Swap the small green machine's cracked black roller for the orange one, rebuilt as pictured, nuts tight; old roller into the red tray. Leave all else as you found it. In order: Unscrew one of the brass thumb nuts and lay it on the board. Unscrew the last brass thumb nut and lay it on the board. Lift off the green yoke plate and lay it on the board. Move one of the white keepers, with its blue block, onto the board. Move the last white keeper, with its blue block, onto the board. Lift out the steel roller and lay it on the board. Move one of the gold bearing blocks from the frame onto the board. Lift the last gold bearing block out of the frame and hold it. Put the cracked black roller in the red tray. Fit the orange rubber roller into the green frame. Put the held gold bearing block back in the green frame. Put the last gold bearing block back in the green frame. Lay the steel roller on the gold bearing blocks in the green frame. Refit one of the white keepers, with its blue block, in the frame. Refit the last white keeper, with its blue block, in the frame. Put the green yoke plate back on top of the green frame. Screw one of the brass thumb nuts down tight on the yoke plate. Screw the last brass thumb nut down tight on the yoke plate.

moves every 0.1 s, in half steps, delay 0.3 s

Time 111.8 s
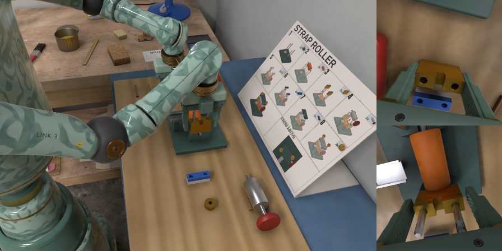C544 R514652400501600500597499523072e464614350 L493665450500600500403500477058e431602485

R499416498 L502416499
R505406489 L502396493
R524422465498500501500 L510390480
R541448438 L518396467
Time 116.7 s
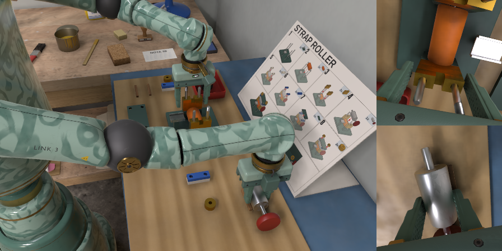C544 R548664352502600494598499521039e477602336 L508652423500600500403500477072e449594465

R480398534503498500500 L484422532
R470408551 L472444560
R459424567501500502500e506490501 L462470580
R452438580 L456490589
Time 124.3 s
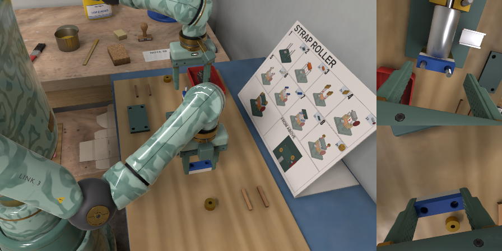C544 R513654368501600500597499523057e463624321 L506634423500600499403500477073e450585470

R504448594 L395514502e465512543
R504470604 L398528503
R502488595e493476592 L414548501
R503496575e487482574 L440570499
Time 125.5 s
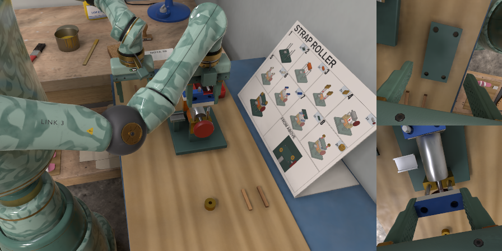C544 R514631401501600499597499523057e474603346 L467649423500600500403500477073e433595487

R499508498502502499500 L499526498
R497518500503502500500 L497554500
R497522500 L496572498
R500522500 L497574500
R500528500 L497564500
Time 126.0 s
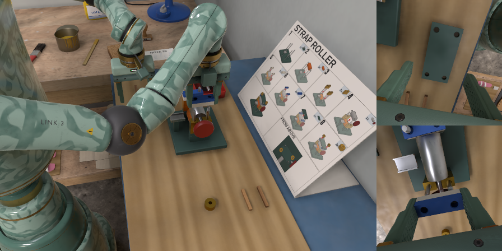C544 R514632401501600500597499522057e473603346 L468651423500600500403500477073e433597487

R499534498 L499546498
R499542498 L499524498
R500542500 L500506500
R500526500
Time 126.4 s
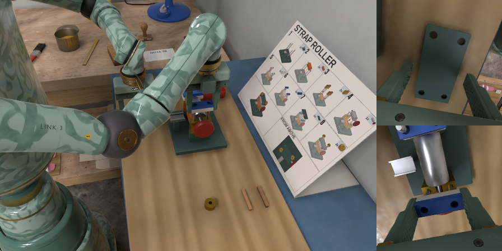C544 R514637401500600501598500522057e471607347 L467666423499600500403499477073e429606485

hold
hold
hold
hold
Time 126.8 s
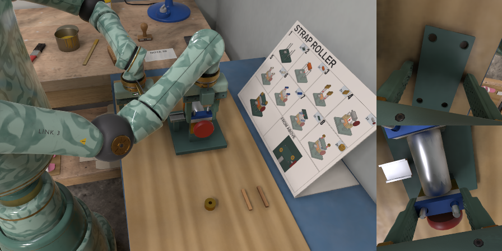C544 R514645401500600500598500522057e467611349 L467669423500600500403500477073e428607484

R498502501500500500515 L500500500501500502473
hold
R500500500
hold
R499492498 L498494501
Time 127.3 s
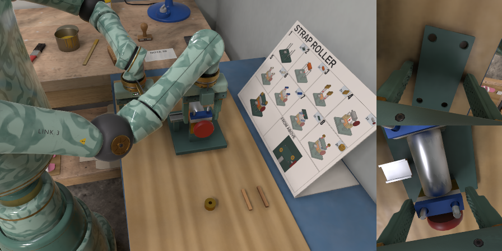C544 R514645401500600500598500522072e467611349 L467669423499600500403499477059e429607484

R500466500 L500472500e501492504
R500438497500492500500e533466481 L502444499
R500426483500458500500e546458461 L505416496
R501432464500420500500e549456442 L509396496
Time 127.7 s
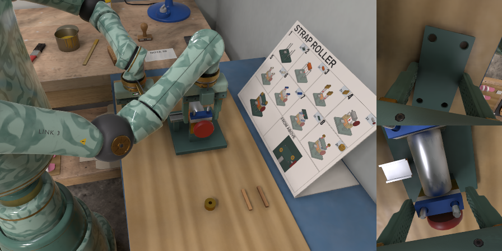C544 R514644401500600500598500522072e467611349 L467669423499600500403499477058e429607484

R505454442500398500500e542468425 L526390491500500500500
R506478424498390501500e529486417 L545400487
R508494413498386501500e516500417 L567418481
R509498410498384501500e509502417 L586434475
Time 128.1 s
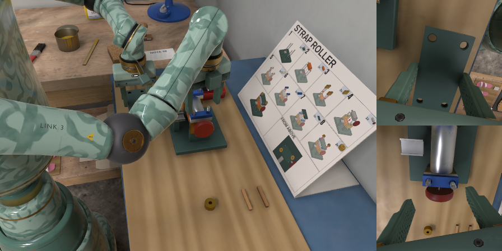C544 R515630396501600500582499558072e475603341 L469650423499600500403499477058e433599486

R507502411498386501500e504504420 L596454472
R508502413498388501500e497506425 L602472473
R509506414498388501500e491510430 L603486475
R508512415498386501472e485514435 L600492474
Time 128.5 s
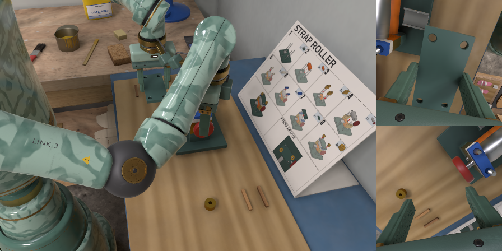C544 R517629378501600500511500599072e480602324 L484635419499600500403498477058e443587480

R506524419498386501500e478520442 L581496478
R505536425498386501500e472528451 L557496483
R505554442500386500500e468538466 L529498492
R503566460500390500500e465544483
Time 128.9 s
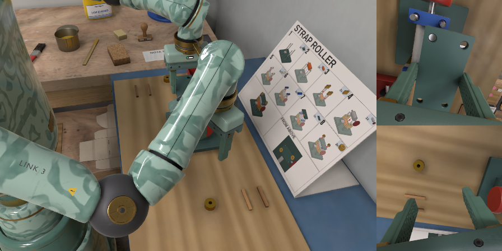C544 R519631360501600499434501575049e478604308 L506633413498600499403498477058e453584464

R500564480499406498500e470540500
R498550494499428498500e478532506
R497528500499460498500e488518507
hold
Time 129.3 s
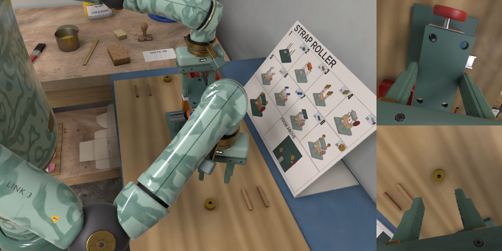C544 R520643348501600500400501503044e471612301 L511633412499600500403499477058e455584457

R500500500500498500500
hold
R498498501
hold
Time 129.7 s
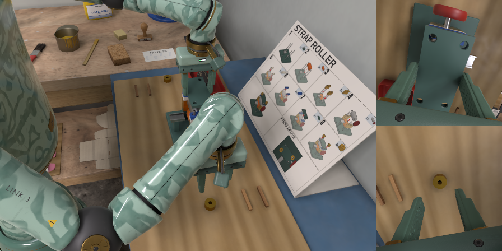C544 R520648348502600500403502478044e468616301 L511633412499600500403499477058e455584457

hold
hold
R498498501
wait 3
R497524500e486520515 L500506500
R498552501e471540531 L500514500
R497572500e459552542 L497520500
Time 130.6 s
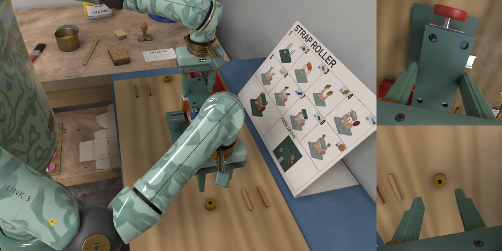C544 R520648349501600500403501478044e468616302 L511633412499600500403499477058e455584457

R499574498e455550547 L498520501
R498564497e461540545 L498524501
R499546498e471526536 L499524498
R499524498e485514521 L497516500
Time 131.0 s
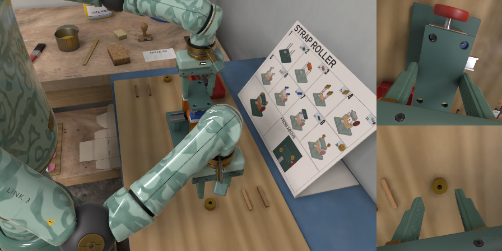C544 R520657349501600500403501477044e463623307 L511636412499600500403499477058e455586457

hold
hold
hold
R498498501500500500471 L500500500500500500514
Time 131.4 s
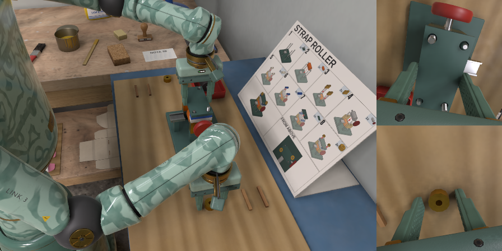C544 R520668348501600500403501477044e457629314 L511641412499600500403499477058e454589456

hold
hold
L498500501
R499486498 L498484504500494500500
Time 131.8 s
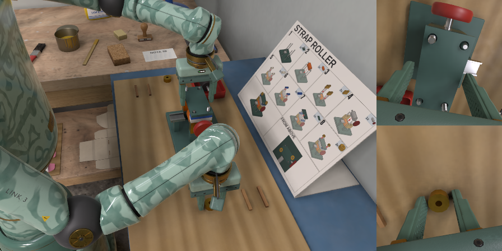C544 R520668348501600500403501477025e457629315 L511641412499600500403499477072e454589456

R500464500500498500500e510492497 L496452508500484500500
R500434503500494500500e523480488 L486440532500470500500
R499412506500490500500e542462469 L472452567500454500500
R499402518498488501500 L464472593500442500500
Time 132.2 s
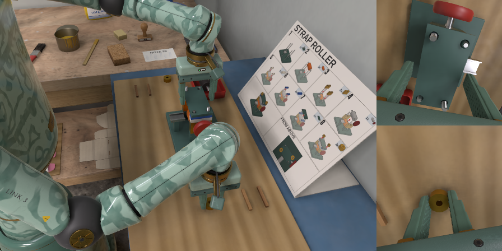C544 R520666348501600500403501477025e457629314 L511638412499600500404499473072e454588456

R499404536500488503500 L460488605500438500500
R497414554501488502500 L460498608498438501500
R497428571501486502500 L459500607498438501500
R498446588500486500500 L459502607500438503500
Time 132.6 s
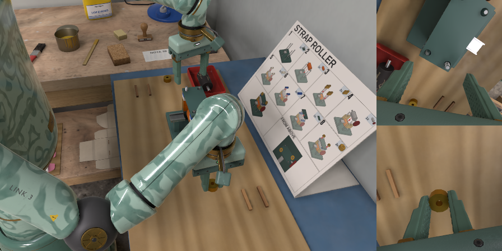C544 R520648351502600499405501470025e465621309 L506630427500600500419500442072e451582470

R499462597500486500500 L457506608500438503500
R497474601502486499500 L459514607501438502472
R496484604502488499500 L461524603500438500500
R498492603502488499500 L464542590500438500500
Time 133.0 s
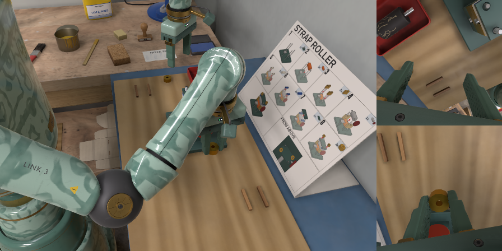C544 R520634367501600499408501461025e475610315 L497630450500600499453500412072e439579489

R497496601502486499500 L471564573500440500500
R498498588502488499500 L483572547500448500500
R499498567500492497500 L491564521500460500500
R499500540500496497500 L496542505500474500500
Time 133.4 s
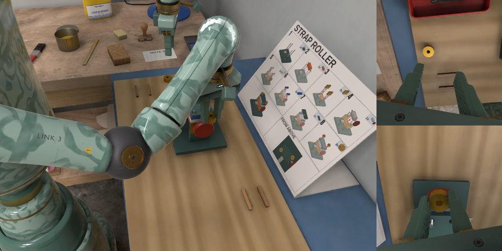C544 R519631389501600499412500452025e477604334 L489637470501600500498500400044e425579500

R499500516502498499500 L499518496
hold
hold
hold
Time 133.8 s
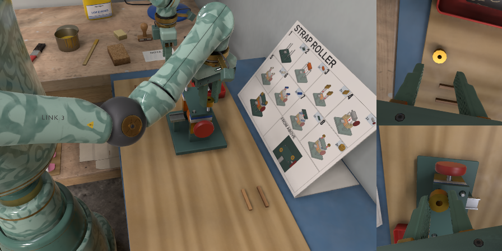C544 R519631402501600499415501448025e473600349 L488649475500600500523499403044e421584502

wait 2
R500498497
hold
R502500499
hold
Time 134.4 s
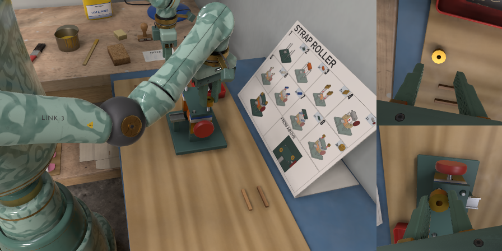C544 R519631402501600500415501447025e473601350 L488649474500600500523500403044e421584502

hold
R497504500 L498526501500498500500
R497512500 L498552501
R500516500 L497572500
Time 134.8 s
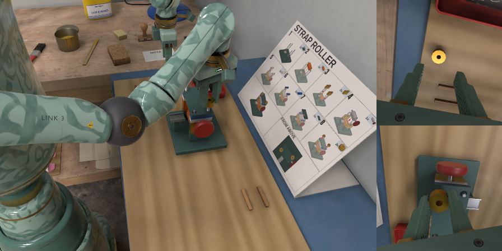C544 R519631402501600500415501447025e473601350 L488649474500600500523500403044e421584502

R500516500 L499574498
R500514500 L497562500
R500516500 L497544500
L500524500
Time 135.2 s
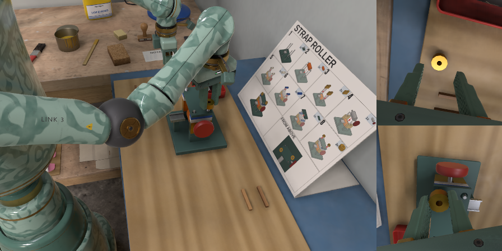C544 R519634402501600500415501447025e472602350 L487659475500600500524500403044e421589500

L500508500
hold
hold
hold
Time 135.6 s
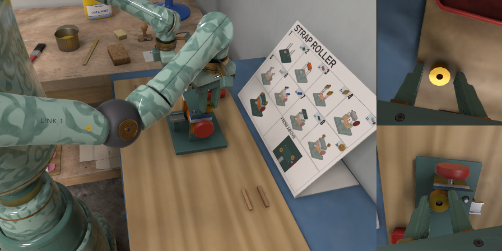C544 R519636402501600500415501447025e471603351 L487669475500600500524500403044e421594498

hold
hold
L503500500
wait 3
R502502499499548498500
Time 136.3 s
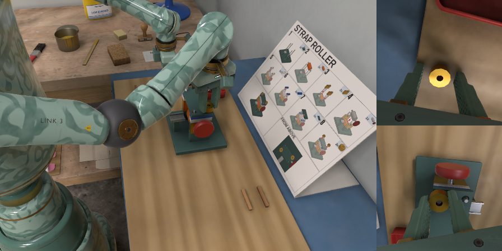C544 R519636402501600500415501447025e471603351 L487669475500600500524500403044e422594498

R502502499500596500500
R502502499502614499500e485508516
R502502499499616498500 L499498498
R502502499500618500500e486506518
R500502500500618500500e491506509
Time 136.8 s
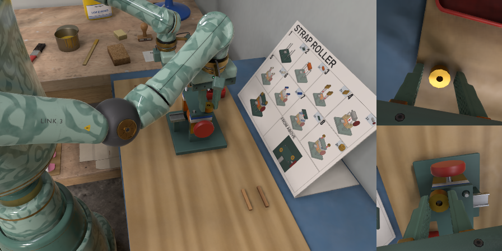C544 R519636402501600499402501478025e470604352 L487669475500600500524500403044e422594498

R500502500499618498500e495504504
R500502500499618498500e497502502
R499502498500618500500e498502501
R499502498500618500500e499502498
